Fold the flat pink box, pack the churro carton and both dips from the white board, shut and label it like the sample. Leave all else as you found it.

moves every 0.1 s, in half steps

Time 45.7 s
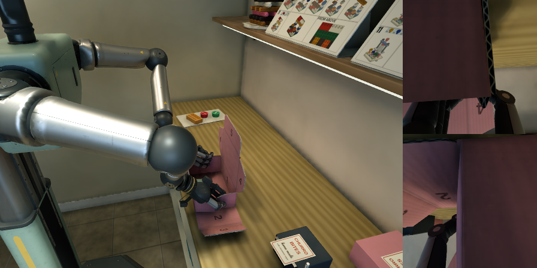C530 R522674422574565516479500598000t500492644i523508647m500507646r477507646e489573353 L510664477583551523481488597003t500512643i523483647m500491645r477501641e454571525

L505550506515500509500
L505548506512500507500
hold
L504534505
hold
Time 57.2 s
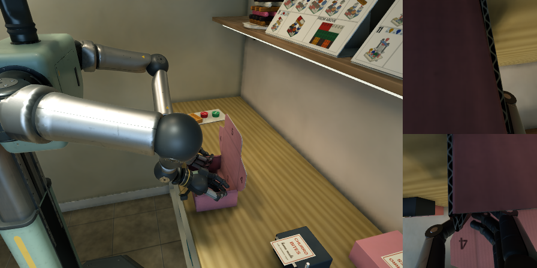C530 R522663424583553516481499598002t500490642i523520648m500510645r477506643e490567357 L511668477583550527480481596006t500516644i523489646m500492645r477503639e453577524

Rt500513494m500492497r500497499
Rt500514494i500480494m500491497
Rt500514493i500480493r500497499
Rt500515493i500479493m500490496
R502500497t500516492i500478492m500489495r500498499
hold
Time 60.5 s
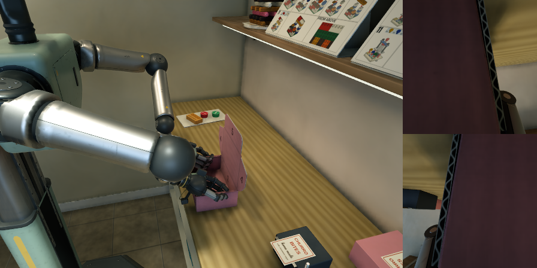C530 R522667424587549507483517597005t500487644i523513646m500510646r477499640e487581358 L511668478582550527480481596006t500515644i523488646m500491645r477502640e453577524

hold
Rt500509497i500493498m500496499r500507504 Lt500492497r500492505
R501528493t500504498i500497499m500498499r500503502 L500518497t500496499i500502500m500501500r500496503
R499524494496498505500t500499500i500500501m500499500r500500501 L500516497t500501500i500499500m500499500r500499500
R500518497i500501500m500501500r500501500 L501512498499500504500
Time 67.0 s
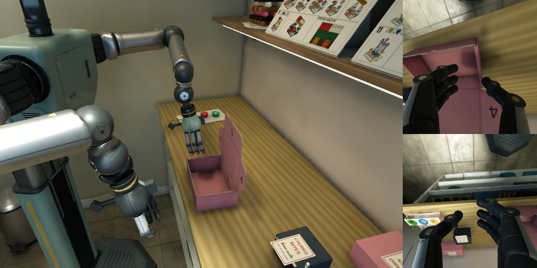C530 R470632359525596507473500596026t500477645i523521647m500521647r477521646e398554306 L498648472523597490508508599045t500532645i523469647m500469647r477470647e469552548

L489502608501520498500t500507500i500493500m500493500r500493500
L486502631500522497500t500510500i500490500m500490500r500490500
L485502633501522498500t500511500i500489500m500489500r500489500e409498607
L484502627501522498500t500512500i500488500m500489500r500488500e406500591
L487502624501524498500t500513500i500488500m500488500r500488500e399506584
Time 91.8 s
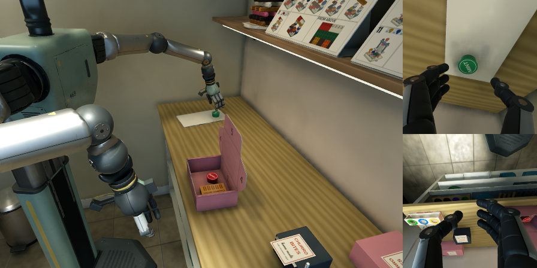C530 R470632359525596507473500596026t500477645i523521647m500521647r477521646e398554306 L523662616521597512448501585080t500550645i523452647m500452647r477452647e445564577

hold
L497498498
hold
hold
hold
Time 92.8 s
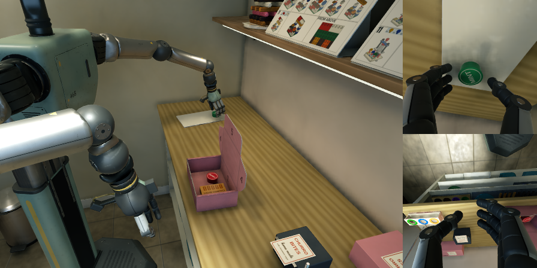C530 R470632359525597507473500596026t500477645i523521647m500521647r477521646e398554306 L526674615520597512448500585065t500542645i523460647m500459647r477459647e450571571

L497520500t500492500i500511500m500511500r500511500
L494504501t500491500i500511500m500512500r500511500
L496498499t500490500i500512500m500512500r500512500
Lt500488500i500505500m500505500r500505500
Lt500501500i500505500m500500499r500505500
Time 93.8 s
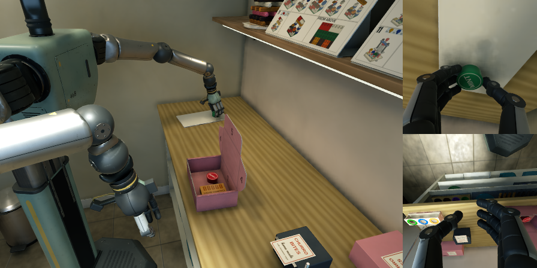C530 R470632360525596507473500596026t500477645i523521647m500521647r477521646e398554306 L525676616521597512447500585044t500531645i523476646m500470647r477477646e451573569

L494496498t500492499i500503500m500509499r500502500
hold
Lm500510498
hold
hold
L497478498
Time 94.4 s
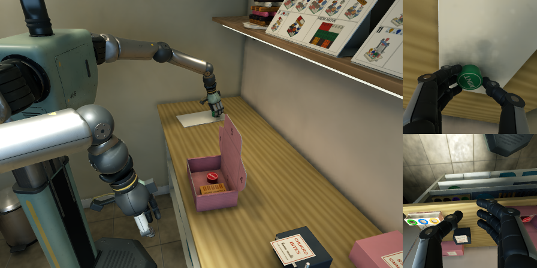C530 R470632359525596507473500596026t500477645i523521647m500521647r477521646e398554306 L525676615521597513447500585043t500531645i523477646m500470647r477478646e451573570

L497458498
L496430499
L495410496
L497400498
L497406498
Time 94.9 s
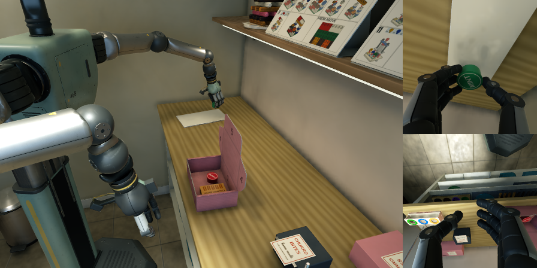C530 R470632360525596507473500596026t500477645i523521647m500521647r477521646e398554306 L525657616521597513447500585043t500531645i523477646m500470647r477478646e445560577

L497444498
L497478498
hold
hold
hold
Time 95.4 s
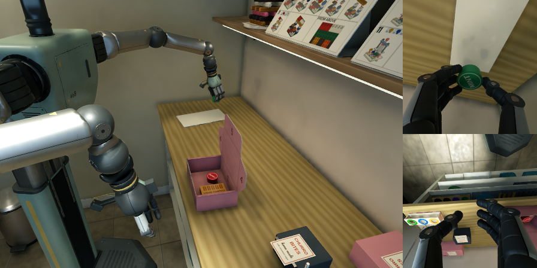C530 R470632360525597507473500596026t500477645i523521647m500521647r477521646e398554306 L525650615520597513447500585043t500531645i523477646m500470647r477478646e444557578

hold
B501496505
L498498499 B503486518
B506473536
B509461552
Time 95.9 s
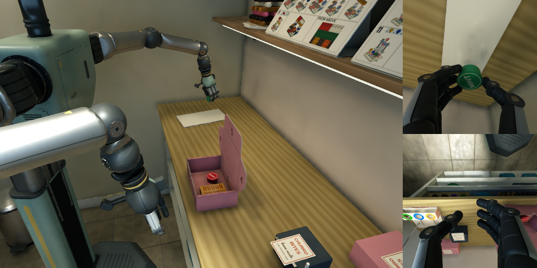C530 R478632361525596509466500594026t500477645i523521647m500521647r477521646e407554302 L513650620519597514441500581043t500531645i523477646m500470647r477478646e438557576

B511454559
B511453559
B509460551
Lt500492498i500504499 B507471539
B504486521
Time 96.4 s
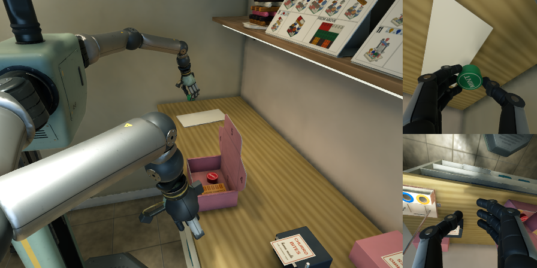C530 R498633359522596514449499586026t500477645i523521647m500521647r477521646e441554290 L485649620516597518427500568043t500531645i523477646m500470647r477478646e417557565

hold
hold
hold
hold
hold
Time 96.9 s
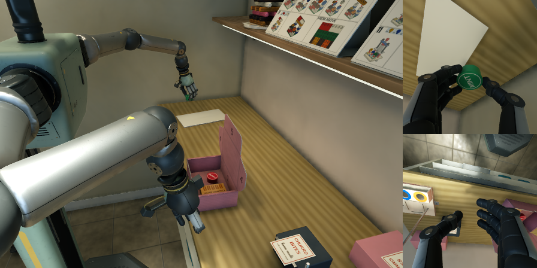C530 R497632361523596513449500586026t500477645i523521647m500521647r477521646e442554290 L483650623517597517427500568043t500531645i523477646m500470647r477478646e415557565

hold
hold
hold
hold
L497498490
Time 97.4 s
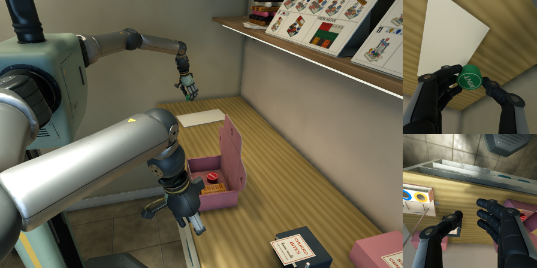C530 R498632361522596514449500586026t500477645i523521647m500521647r477521646e442554290 L484650622516597518427500568043t500531645i523477646m500470647r477478646e416557564

L503498444500504500500
L508498395500508500500
L510496373500510500500
L511496369500510500500
L512498370500510500500
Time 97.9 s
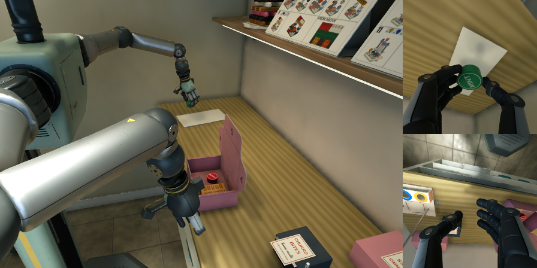C530 R498632361522596514449500586026t500477645i523521647m500521647r477521646e442554290 L487650593518597517432500573043t500531645i523477646m500470647r477478646e405555568

L513500373500510500500
L511502372498512499500
L511500372497512500500
L510500376499510502500
L512498370500510500500e545496484
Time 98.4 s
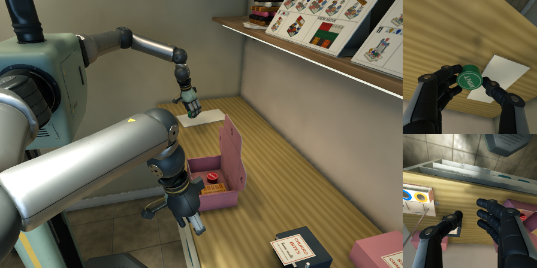C530 R498632361522596514449500586026t500477645i523521647m500521647r477521646e443554290 L490651559519597515440500580043t500531645i523477646m500470647r477478646e408556567

L511500372498510499500e555490482
L511500372498510499500e561492477
L510500376500510500500e569498470
L510500373499510502500e574502464
L510500376499510502500e577500456
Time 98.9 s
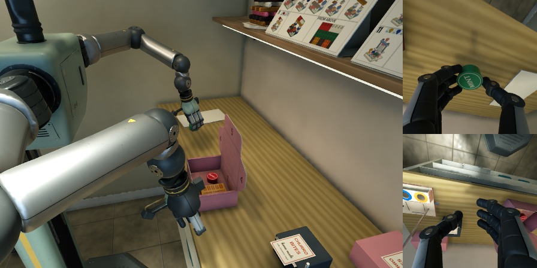C530 R498632360522596514449500586026t500477645i523521647m500521647r477521646e443554290 L493651524520597513447500585043t500531645i523477646m500470647r477478646e424554561

L511500372497510500500
L510500373498510499500
L510500373500510500500e585498430
L511500372500510500500e587492418
L512500375498510499500e583474407
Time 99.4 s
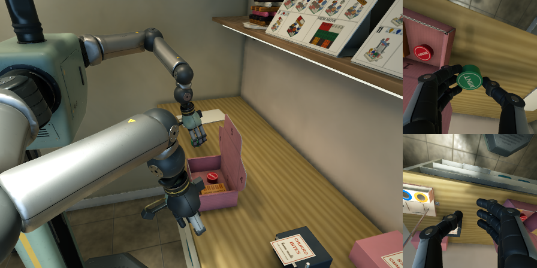C530 R498632360522596514449500586026t500477645i523521647m500521647r477521646e442554290 L497652489521597511455500589043t500531645i523477646m500470647r477478646e446554543

L510500376498510499500e575478401
L510498376500510500500
L509500378499510502500e557498397
L510500383497510500500e548484396
L506500431498506499500e527490432
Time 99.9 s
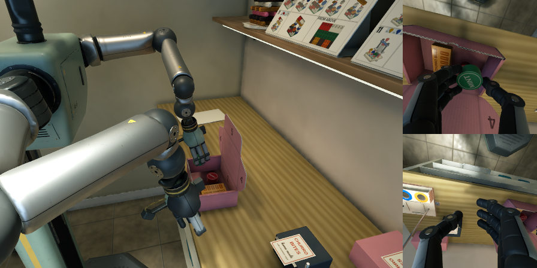C530 R498632360522596514449500586026t500477645i523521647m500521647r477521646e442554290 L500652457522597508464500593043t500531645i523477646m500470647r477478646e463549516

Le508498476
hold
hold
hold
hold
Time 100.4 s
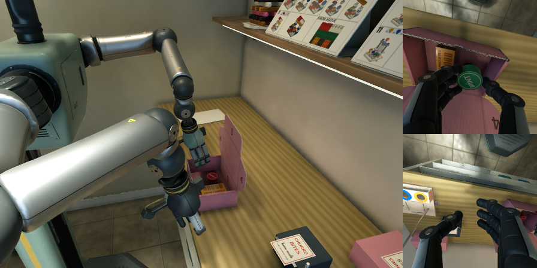C530 R498632361522596514449500586026t500477645i523521647m500521647r477521646e443554290 L500652456522597508464501593043t500531645i523477646m500470647r477478646e464549513

hold
L499500502
hold
hold
L498498503
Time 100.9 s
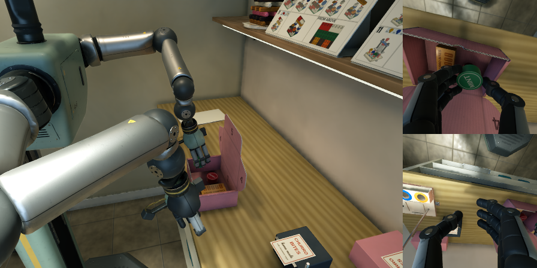C530 R498632360522596514449500586026t500477645i523521647m500521647r477521646e443554290 L500653456522597508464501593043t500531645i523477646m500470647r477478646e464549513

hold
L500522503
L502564507503498500500
L499596507
L499606504
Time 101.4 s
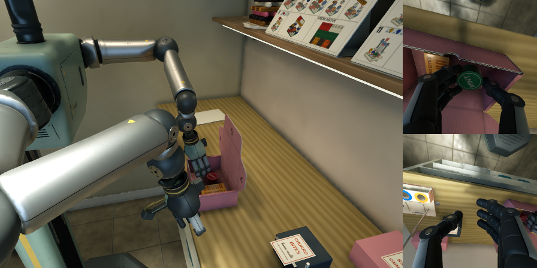C530 R498632360522596514449500586026t500477645i523521647m500521647r477521646e443554290 L501668457522597510463499593043t500531645i523477646m500470647r477478646e465557511

L498584503e502552484
L496546502
L496518502
Lt500494499i500504498
Lt500495499i500502499m500508499r500499500
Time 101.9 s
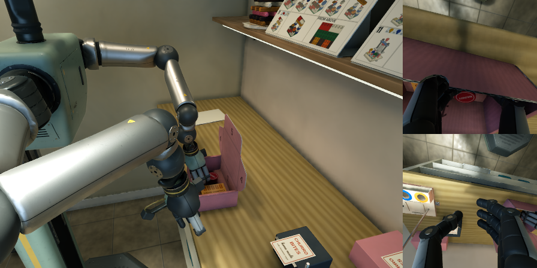C530 R498632360522596514449500586026t500477645i523521647m500521647r477521646e442554290 L501677457522597509463500593043t500531645i523478646m500470647r477478646e465565509

Lt500494499i500503499m500509499r500499500
Lt500492499r500501500
R508486522497486500500 Lt500496500i500502500m500505500r500501500
R530466556492462501500 L497498500t500500499i500500501m500500499
R546450581486444502500e603452570 L499498502t500501500i500499500m500499500r500499500
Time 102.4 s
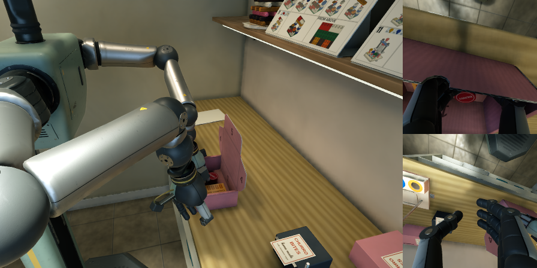C530 R502628368519597514434502575026t500477645i523521647m500521647r477521646e449551294 L501677457522597509463499593045t500532645i523477646m500469647r477479646e465565509

R551446591484438501500e600428583 L500496503r500498500
R550444589484438501500e587416593 Lt500501500i500499499m500499500
R546444587484440501500e573406602 L496494502t500501500i500498500m500499500r500498500
R546444584484440501500e561410611 L494474498t500505500i500494500m500495500r500494500
R546446581486440502500e550428612 L496440499t500507500i500489501m500494500r500488501
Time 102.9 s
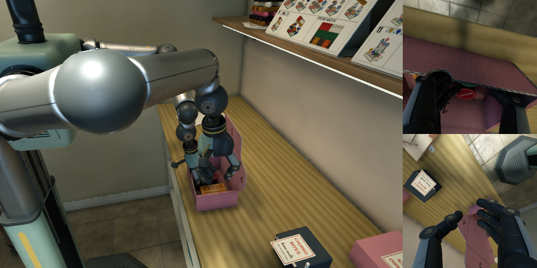C530 R516613391511599508404509525026t500477645i523521647m500521647r477521646e472529320 L501673457522597509463500593052t500535645i523473646m500466647r477474646e465564509

R546446587486442502500e541430620 L498418503t500506500r500489501
R546450591487446500500e533438627 L498414506500502500500t500503499i500493500m500498499r500492500
R542454596490456503500e527458628 L493428522500508500500t500499500m500500499r500496500
R537460599492466504500e523476630 L483454551500516500500t500499500i500498500
R533466604494478505500e518488633 L480484568501520498500
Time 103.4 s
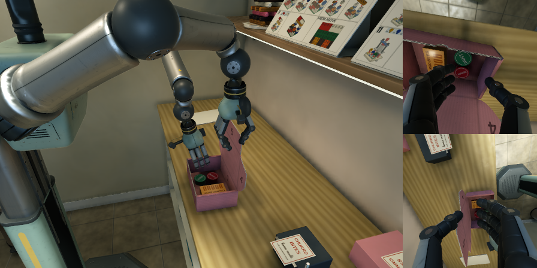C530 R528601416506600501402506483026t500477645i523521647m500521647r477521646e480515353 L499656465523597508471500596057t500538645i523464646m500463646r477464647e462551518

R525474608497490508500e509492639 L480514568500520497500
R521492600498498506500e501500632 L485522549500516497500
R518516585499500504500e502520618 L491514521
R511526557499500504500
R505514519 L499498494502500501500
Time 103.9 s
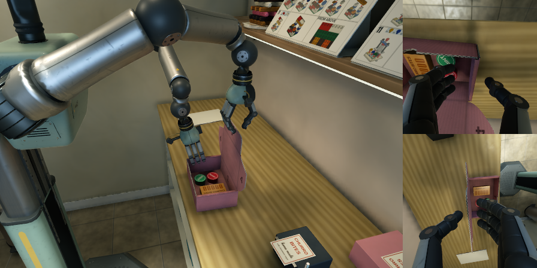C530 R533603439499600499402499480026t500477645i523521647m500521647r477521646e480516384 L497660473525597505480500598057t500538645i523464647m500463646r477464647e457551529

hold
hold
hold
hold
R497528500t500501500i500498500m500498500r500499500 L498514503t500498500i500502500m500502500r500502500
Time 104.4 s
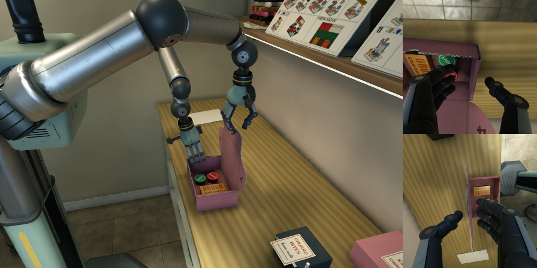C530 R533603439500600500402500481026t500477645i523521647m500521647r477521646e481517385 L497660473525597506480500598057t500538645i523464647m500463646r477464647e457551528

R497552498503500500500t500504500i500494500m500495500r500496500 L498528503500502500500t500495500i500505500m500505500r500505500
R497542498m500495500 L497534500t500491500i500509500m500508500r500509500
R498514496t500504500i500494500m500495500r500496500 L498528499500502500500t500489500i500511500m500510500r500511500
Rt500504500i500494500m500495500r500496500 L496520502t500488500i500511500m500511500r500512500
R494498498t500504500i500494500m500495500r500496500 L496508505t500488500i500512500m500512500r500512500
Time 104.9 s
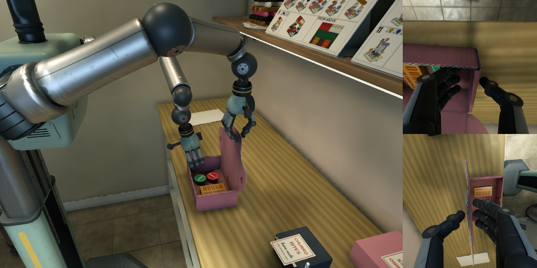C530 R533611438500600501402500481014t500482645i523513647m500514647r477516646e483521383 L497667474525597505481499598033t500526645i523476647m500475646r477477647e457556528

R496500499t500504501i500494500m500495500r500496501 L496504505t500488500i500512500m500511500r500512500
Rt500504501i500494500m500495500r500496501 L496504505t500488500i500512500m500511500r500511500
R498502499t500505500i500494500m500495500r500495500 L498504506t500495500i500505500m500505500r500506500
R497502498500500497500t500506500m500494500r500494500 L498502503t500501500i500504500m500505500r500504500
R494504498502500481500t500506500m500495500r500494500 L497502500t500497499i500501499m500501500r500501499
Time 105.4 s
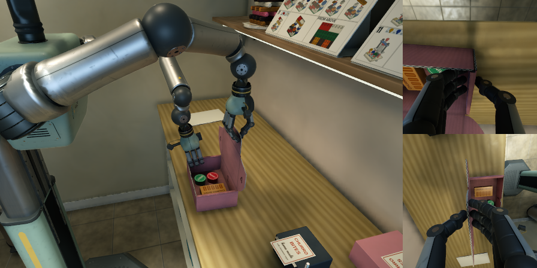C530 R533611439503600500402503481001t500488645i523506647m500507647r477509647e483521383 L496669475525597505481500598013t500517645i523488647m500487647r477489647e456557530

R491506495506500467500t500501500r500494500 Lt500490496i500505498m500504498r500505498
R489508494508500461500t500507496i500494497m500496498r500497498 Lt500483493i500508497m500507497r500508497
R491512495509500459500t500515492i500490495m500493496r500495496 Lt500480491i500511496m500509497r500511496
R491518498510500457500t500522488i500488494m500490495r500492495 Lm500508497
R494526498509500459500m500491496r500493497 Li500511496
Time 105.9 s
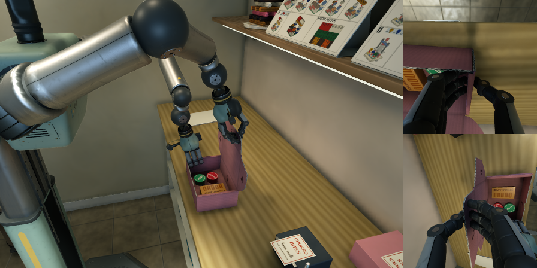C530 R532613438540591508410541483000t500488645i523504646m500504646r477505645e483518368 L496669475525597505481500598005t500512644i523490646m500490645r477490646e456557530

R497534498508500458500i500490496e505510496 Lt500484492
R498546499506500459500i500490496m500491496r500493497 Lt500485493i500510496m500506498
R501556498508498461500 Lr500509496
R504564498508498461500 Lt500486493i500509496
R508560499508500461500e525570530 Lt500486494
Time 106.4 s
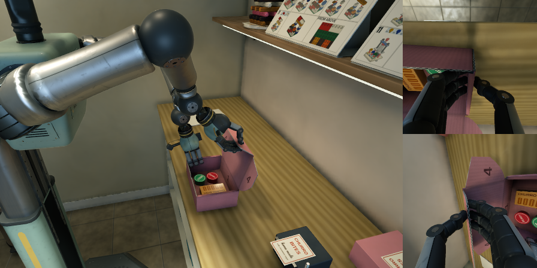C530 R534622439571568515433573487000t500488645i523503646m500503645r477504645e485523370 L496669475525597505481500598005t500512644i523490646m500490645r477491646e456557530

R510556500507500462500e526584528 L500498500i500509497m500505498r500508497
R512558501505500464500t500520490i500489494m500491495r500492496e524592524
R512554501505500468500e518588516 Li500508497
R506538499502500481500e511560511 Lt500487494
Rt500519491i500487493m500488494
